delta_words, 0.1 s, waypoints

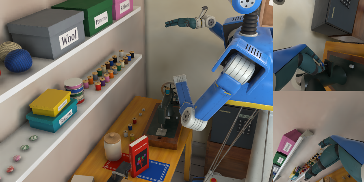R 204 482 1620, -58 -7 -81, -81 12 58, 96, tips 15 -12 123, 21 106 124, 4 106 125. L 228 940 1581, -36 88 31, -71 -4 -71, 5, tips 16 -33 125, 15 -61 126, 7 -44 67. Camera 1761, -2 49 87, 100 3 0

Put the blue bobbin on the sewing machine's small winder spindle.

R left 1 tipaway 0 L down 8 close 5t501493498i501507498m500500500
